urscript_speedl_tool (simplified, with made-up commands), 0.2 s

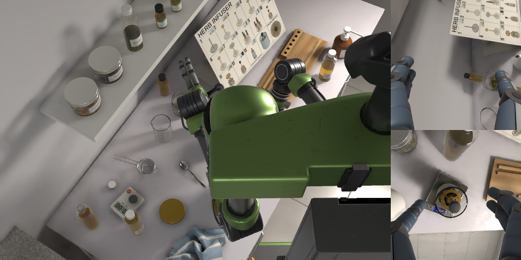R 192 1442 884, -11 96 26, 33 -22 92, 100, tips 0 -59 146, 12 58 147, -12 58 147. L -58 1283 917, -13 36 92, 43 86 -27, 126, tips 0 75 145, 12 -74 147, -12 -74 147. Base. Camera 1588, -4 87 49, 100 5 0

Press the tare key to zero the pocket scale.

right: speedl(in_tool([-0.004, -0.029, 0.020, 0.05, 0.20, -0.70]), a=5)
right: rq_move(53)
right: set_thumb([0.000, 0.000, 0.000])
right: set_index([0.000, 0.000, 0.000])
right: set_middle([0.000, 0.000, 0.000])
left: speedl(in_tool([0.000, 0.000, 0.000, 0.00, 0.00, 0.00]), a=5)
left: rq_move(0)
left: set_thumb([0.000, 0.000, 0.000])
left: set_index([0.000, 0.000, 0.000])
left: set_middle([0.000, 0.000, 0.000])
set_base([0.000, 0.000, 0.00])
